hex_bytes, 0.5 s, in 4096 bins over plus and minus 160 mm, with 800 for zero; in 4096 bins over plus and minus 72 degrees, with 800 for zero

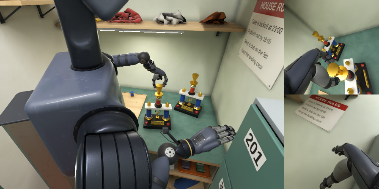R 292 465 378, 81 54 22, 52 -84 14, 96, tips 15 -12 123, 21 106 124, 4 106 125, -13 107 122, -28 104 102. L 107 479 830, 0 100 -1, -94 -1 -34, 47, tips 15 -16 125, 24 -77 125, 7 -77 125, -10 -40 66, -22 -39 60. Base. Camera 1602, -1 55 83, 100 1 0

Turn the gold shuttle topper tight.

8008008008008008000008008008008008008008008008008008008008008008007F98037F98078043CD848800800800800800800800800800800800800800800800800800800
